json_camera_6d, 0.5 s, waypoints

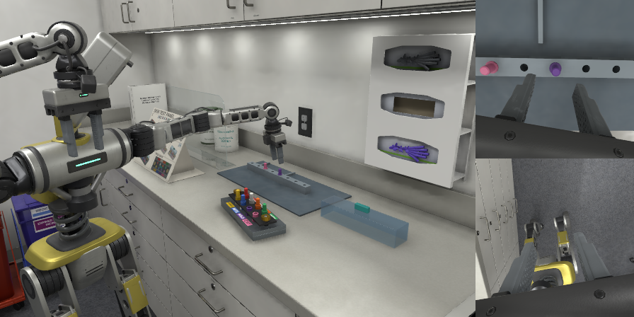R -306 -23 770, 4 95 31, -63 26 -73, 47. L 166 2 1593, 17 92 36, 38 27 -88, 46. Base. Camera 610, -4 -95 -31
{"right": {"position": [-0.306, -0.023, 0.770], "rotation": [0.774, 0.166, -0.610, -0.631, 0.262, -0.730], "gripper": 0.047}, "left": {"position": [0.166, 0.002, 1.593], "rotation": [0.908, -0.288, 0.303, 0.381, 0.273, -0.883], "gripper": 0.046}, "base": [0.000, 0.000, 0.000]}

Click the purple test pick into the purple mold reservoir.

{"right": {"position": [-0.306, -0.023, 0.770], "rotation": [0.774, 0.167, -0.610, -0.632, 0.261, -0.730], "gripper": 0.047}, "left": {"position": [0.168, 0.015, 1.599], "rotation": [0.907, -0.293, 0.302, 0.381, 0.269, -0.885], "gripper": 0.046}, "base": [0.000, 0.000, 0.000]}
